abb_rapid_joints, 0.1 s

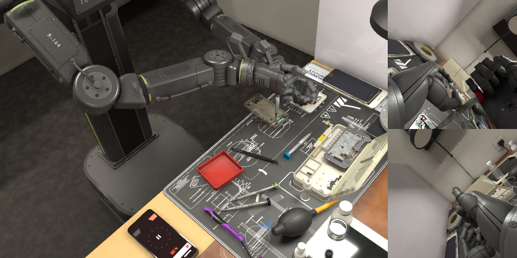R joints 50 2 -87 75 134 45 12, 568 197 162, 40 92 -1, 91 -40 -2, 0, tips 45 84 65, 19 39 47, 4 37 44, -10 35 39, -24 37 53. L joints 3 15 -10 86 124 -9 -19, 584 161 85, 58 -82 0, -82 -58 0, 11, tips 14 -23 90, 14 -57 91, 5 -36 62, -8 -34 55, -18 -33 50. Torso joints 706. Base. Camera 937 -415 763, -53 39 -75, 69 72 -11
T_ROB_R: MoveAbsJ [50.1,2.3,-86.6,74.7,133.8,45.4,11.6], vmax, fine, tool0;
T_ROB_R: g_MoveTo 0.0;
T_ROB_R: Set_thumb [45.4,84.3,65.4];
T_ROB_R: Set_index [19.5,39.1,47.4];
T_ROB_R: Set_middle [3.8,37.5,44.2];
T_ROB_R: Set_ring [-10.0,35.3,38.9];
T_ROB_R: Set_little [-23.9,37.4,53.0];
T_ROB_L: MoveAbsJ [3.1,15.3,-10.4,86.4,123.9,-9.3,-18.5], vmax, fine, tool0;
T_ROB_L: g_MoveTo 11.4;
T_ROB_L: Set_thumb [14.5,-22.7,90.2];
T_ROB_L: Set_index [14.2,-57.1,91.5];
T_ROB_L: Set_middle [5.4,-36.3,62.0];
T_ROB_L: Set_ring [-8.4,-33.6,55.4];
T_ROB_L: Set_little [-17.7,-32.9,50.0];
Set_torso [706.0];
Set_base [0.0,0.0,0.0];

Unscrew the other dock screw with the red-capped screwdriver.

T_ROB_R: MoveAbsJ [50.1,2.2,-86.6,74.5,133.7,45.3,11.7], vmax, fine, tool0;
T_ROB_R: Set_thumb [45.4,84.0,65.8];
T_ROB_R: Set_index [19.6,40.6,46.4];
T_ROB_R: Set_middle [3.9,39.2,43.3];
T_ROB_R: Set_ring [-10.1,36.5,38.1];
T_ROB_R: Set_little [-24.3,38.3,52.3];
T_ROB_L: MoveAbsJ [3.3,15.4,-9.9,86.0,124.0,-9.8,-18.4], vmax, fine, tool0;
T_ROB_L: g_MoveTo 12.5;
T_ROB_L: Set_thumb [13.9,-21.0,90.8];
T_ROB_L: Set_index [14.2,-57.8,91.6];
T_ROB_L: Set_middle [5.4,-36.4,62.1];
T_ROB_L: Set_ring [-8.4,-33.7,55.5];
T_ROB_L: Set_little [-17.3,-32.9,50.0];
Set_base [0.1,0.0,0.0];
